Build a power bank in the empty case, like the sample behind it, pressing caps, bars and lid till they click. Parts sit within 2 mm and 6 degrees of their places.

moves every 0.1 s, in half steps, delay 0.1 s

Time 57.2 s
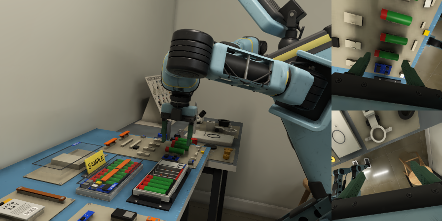C512 R618545662500600501538499593110e569504604 L517583502500600499597500475075e517509428

hold
hold
L499508498
L499518498
L500520500
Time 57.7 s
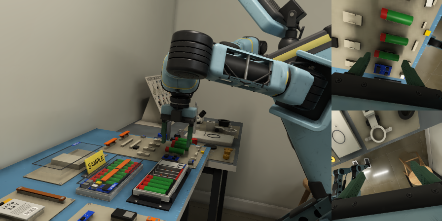C512 R618545662500600501538500593110e569504604 L517585502500600499597500475075e517509428

L498514501
L500510500
L500506500
hold
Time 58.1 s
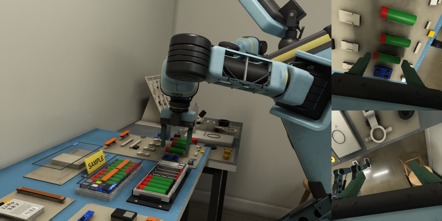C512 R618545662500600501538500593110e569504604 L516588502500600499597500476075e517511429

L500500500501500502484
hold
hold
hold
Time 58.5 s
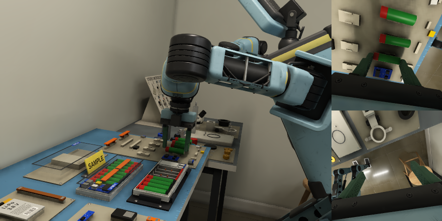C512 R618545662500600501538500593110e569504604 L516588502499600499597501475064e517511428

L500496500
L500486500500492500500
L498474496500480500500
L496464482500454500500
L496458467499430498500e518478463
